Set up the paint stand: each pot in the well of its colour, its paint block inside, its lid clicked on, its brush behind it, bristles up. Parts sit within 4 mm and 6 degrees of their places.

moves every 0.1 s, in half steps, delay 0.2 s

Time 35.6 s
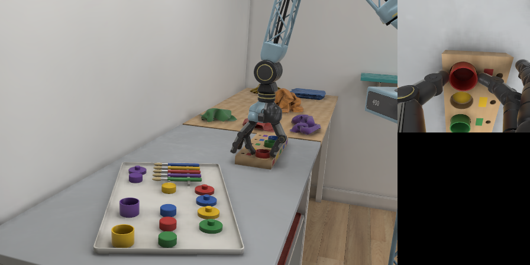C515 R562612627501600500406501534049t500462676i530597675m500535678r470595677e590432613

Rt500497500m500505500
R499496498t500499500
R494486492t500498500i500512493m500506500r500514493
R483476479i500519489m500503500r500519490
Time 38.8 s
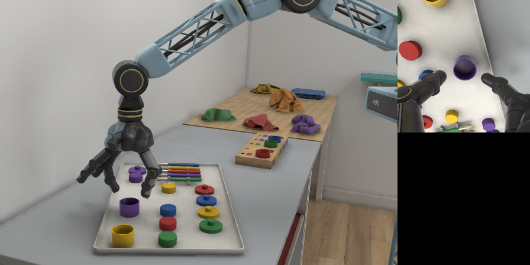C515 R461606515501600500406500533062t500457676i530624657m500542678r470621661e559480540

hold
R500502500r500502498
R500512500
R500526500
R500534500
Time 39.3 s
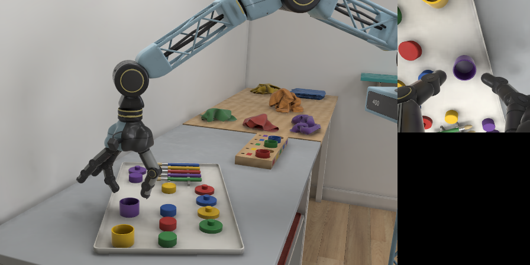C515 R461606515500600500406500533062t500457676i530624657m500542678r470623659e559480540

R498532500t500502500m500498500r500502498
R498524500t500505500m500495500
R500518500t500509500m500492500
Rt500511500m500490500r500502498
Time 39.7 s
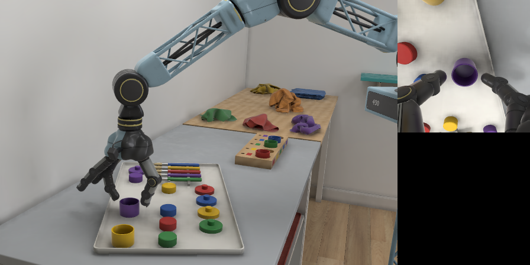C515 R461613515500600500406500533062t500457676i530624657m500542678r470623659e557484540

Rt500501500m500499500
Rt500503499i500498502m500495499r500501499
R500500502t500505498i500494505m500490497r500498502
Rt500508498i500493506m500488497r500494505
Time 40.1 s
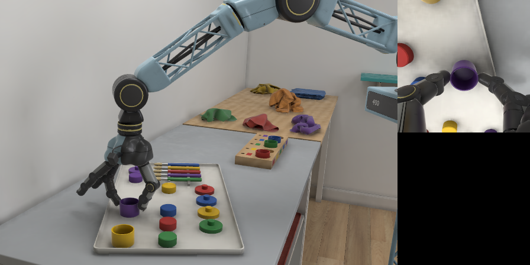C515 R461615515500600500406500533048t500464676i530624657m500536678r470622660e557486540

Ri500492506r500492507
Rt500508499i500492506m500488498r500492506
Ri500492506r500493505
Ri500492505r500494504
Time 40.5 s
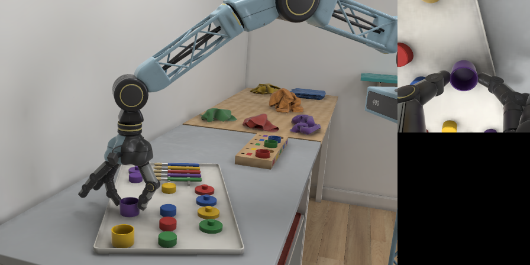C515 R461615515500600500406500533046t500464676i530617663m500534677r470616665e557486540

Ri500492505r500495503
Rt500507498i500492505r500496503
R500492500i500492505r500496502
R502486500i500492504
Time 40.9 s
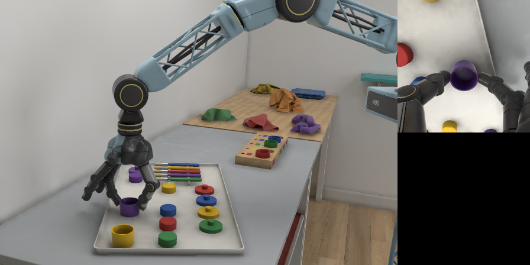C515 R461615515500600500406500533046t500465676i530607670m500534678r470608670e557486540

R508478508i500494503r500499500
R515476522i500496502r500497501
R533476550i500496501r500495502
R551478575
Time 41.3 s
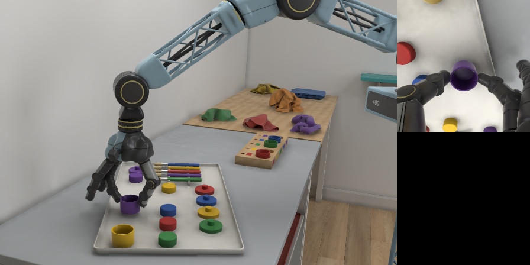C515 R462613515500600500406500533046t500465676i530598675m500534678r470604672e558483540

R568482596r500494503
R574488608
R577492611
R577492611
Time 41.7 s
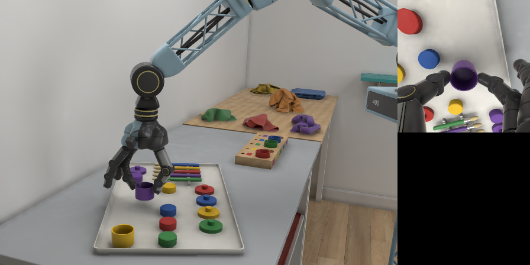C515 R471608530500600500406500533046t500465676i530594676m500534678r470598675e562468547

R577492611
R577492611
R577492611
R577492611
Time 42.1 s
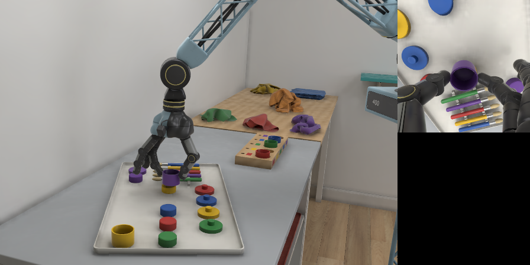C515 R488607553499600500406499533046t500465676i530594676m500534678r470595676e567453560

R577492611
R577494611
R575494608
R575492608
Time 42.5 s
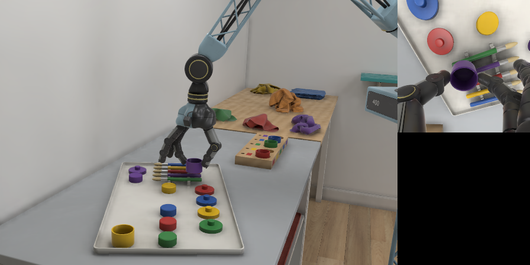C515 R504605576499600500406500533046t500465676i530594676m500534678r470595676e573443574

R577492609
R577492611
R577494611
R577494611
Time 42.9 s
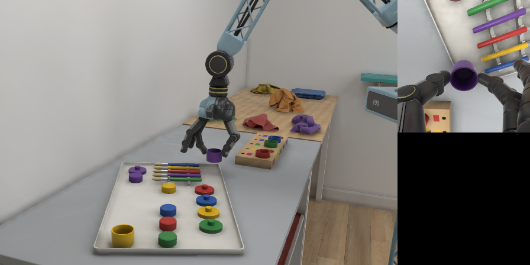C515 R520603599500600500406500533046t500465676i530594676m500534678r470595676e580436588

R577492611
R577492611
R577494609
R577494609
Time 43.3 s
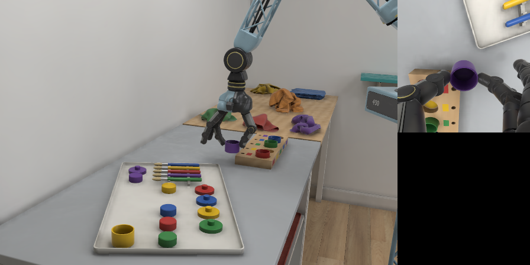C515 R536602622500600500406500533046t500465676i530594676m500534678r470595676e588431604

R577492609
R579492611500502498500
R577492611
R577494609
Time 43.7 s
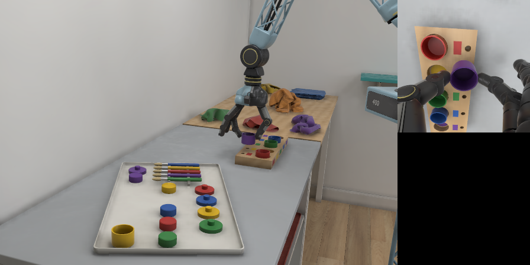C515 R552601645500600499406500533046t500465676i530594676m500534678r470595676e598428619

R577494609
R577494611
R575498608
R571506601
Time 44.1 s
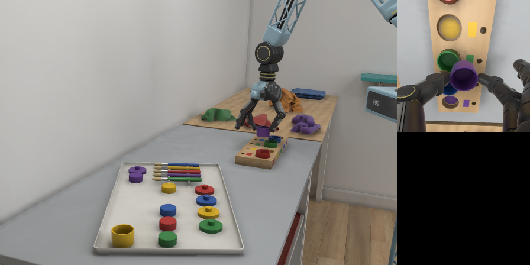C515 R568599668500600499406500533046t500465676i530594676m500534678r470595676e609427634

R558520579
R539532556
R520534528
R506528508
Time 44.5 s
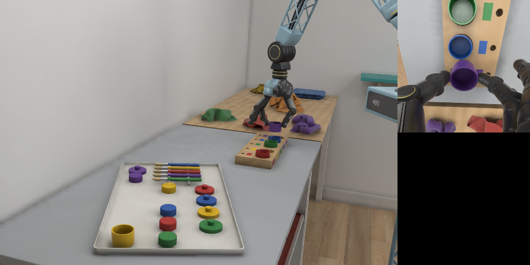C515 R583601689500600499406500534046t500465676i530594676m500534678r470595676e618430647

R500514498
R499504498502500500500
hold
hold
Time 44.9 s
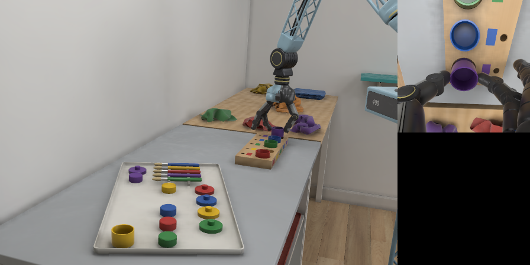C515 R585606692500600499406501534046t500465676i530594676m500534678r470595676e618434651

hold
hold
R502508499
R502516499500500502500
R502520499
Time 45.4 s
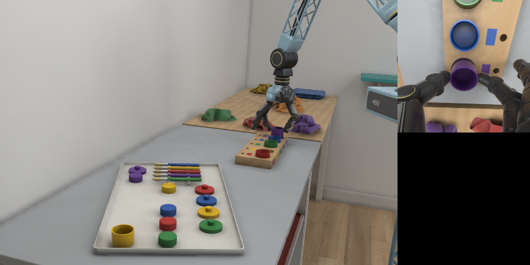C515 R585607692500600500406500534046t500465676i530594676m500534678r470595676e618434651

R500518500
R498516500
R500514500
R502510500
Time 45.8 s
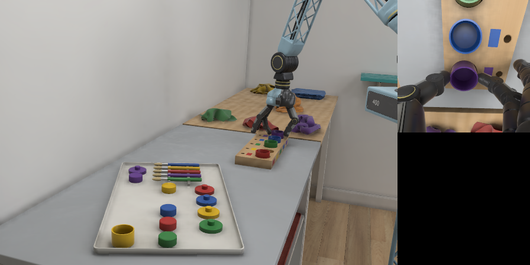C515 R585611692499600500406499534046t500465676i530594676m500534678r470595676e617436654

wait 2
Rt500505499m500491498
R500500498t500502500m500497500
Rt500499500m500501500
hold
Rt500499500m500501500
Rt500499500
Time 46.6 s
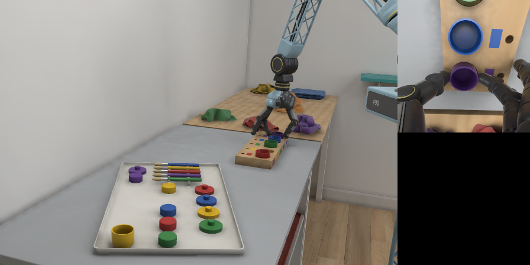C515 R586612692499600500406499534048t500464676i530594676m500536678r470595676e616438654

Rt500496500i500504498m500503500r500504498
Rt500495500m500504500
Rt500496500m500504500
R498498500t500499500
R497486497t500497500i500510495m500505500r500510494
R493472488t500497500i500514492m500503500r500516490
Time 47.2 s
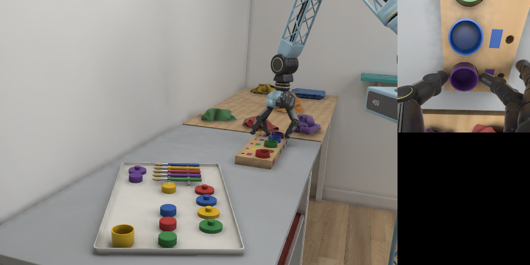C515 R586612692499600500406499534056t500459676i530597674m500539678r470598675e616438654

R479462462i500519488m500501500r500516490
R462462432i500513492r500514491
R446474406i500509494r500510492
R435488390i500507495r500507494
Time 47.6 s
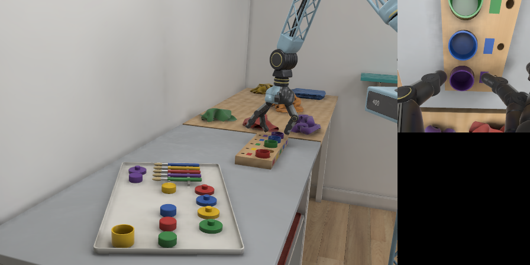C515 R582606687499600500406499534062t500457676i530614665m500542678r470614665e617434650

R433498382i500506495r500504497
R433500382r500503497
R433500384r500505496
R433500384
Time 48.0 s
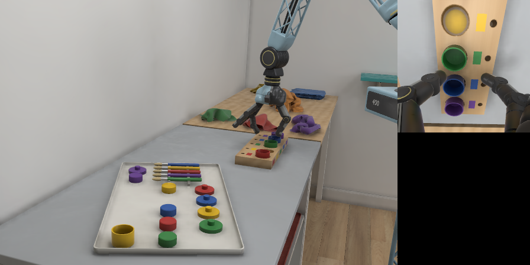C515 R569604664499600500406499534062t500457676i530623658m500542678r470621660e608429635

R433500382
R433500382
R433500384
R433500384
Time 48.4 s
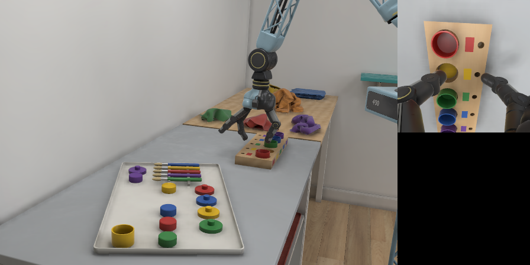C515 R556604639500600500406499534062t500457676i530624657m500542678r470625657e597428618

R435500384
R433500382
R433500384
R433500384
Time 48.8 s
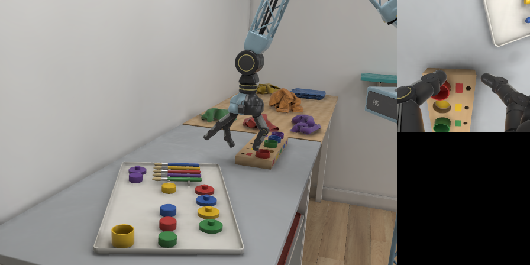C515 R542604615500600500406500534062t500457676i530624657m500542678r470625657e589429600

R433500384
R435500382
R435500382
R433500384
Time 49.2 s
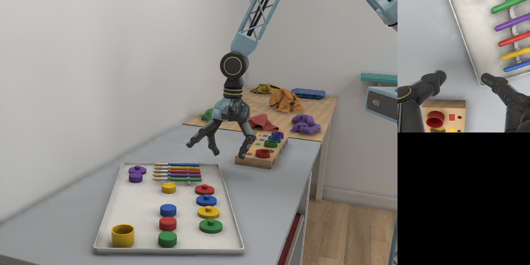C515 R528604590500600500406500534062t500457676i530624657m500542678r470625657e583432583

R433500384
R433500384
R435500384
R435500384
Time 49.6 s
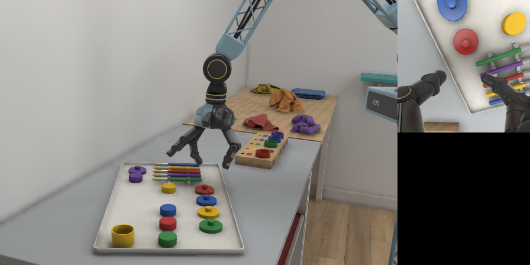C515 R515604568500600500406500534062t500457676i530624657m500542678r470625657e579438566

R435500384
R435500382
R433500384
R433500384
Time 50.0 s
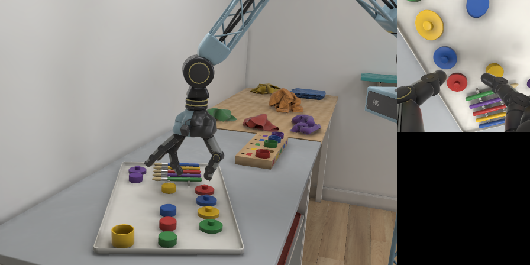C515 R500604541500600501406500534062t500457676i530624657m500542678r470625657e575445551

R435500384
R435500384
R435500384
R435502384
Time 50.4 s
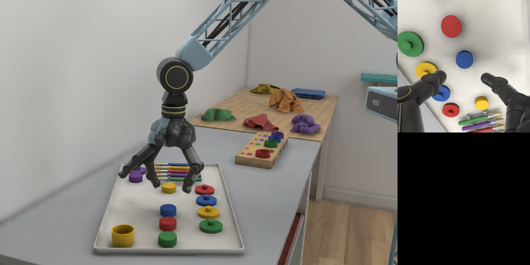C515 R488604519500600501406500534062t500457676i530624657m500542678r470625657e571457538

R438502387498500501500
R441502392
R446504406
R453508420
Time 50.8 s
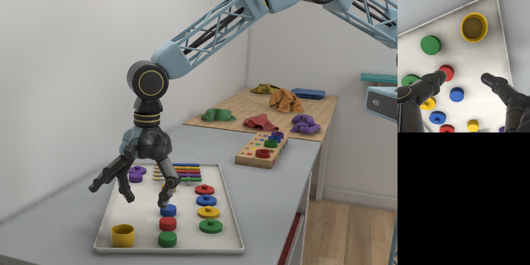C515 R472604492501600501406500534062t500457676i530624657m500542678r470625657e567474527

R466510446
R483510471
R494504490
R499502498
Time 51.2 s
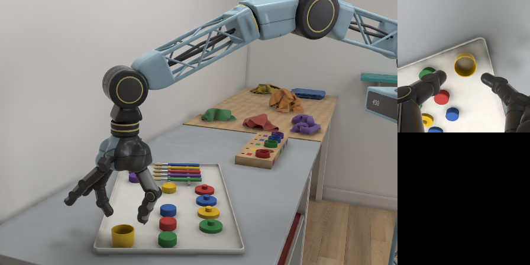C515 R464606477500600501406500534062t500457676i530624657m500542678r470625657e563494520

hold
hold
R500512500500498500500
R498524500
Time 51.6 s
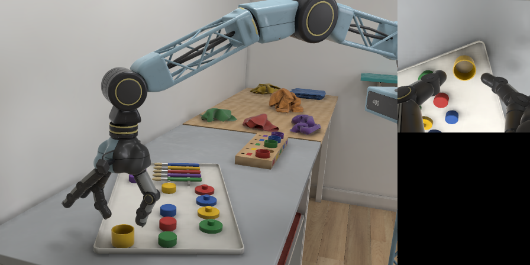C515 R464606476500600500406500534062t500457676i530624657m500542678r470625657e563496520

R498534500
R498530500t500501500m500498500
R500526502t500505500m500495500
R500518502t500508500m500492500
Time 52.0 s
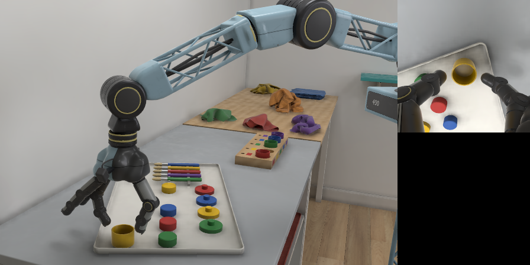C515 R463611476500600500406500533062t500457676i530624657m500542678r470625657e562499520

R500508500t500511500m500489500
Rt500501500m500498500
Rt500503499i500497503m500494498r500497503
Rt500506499i500493506m500489497r500493506
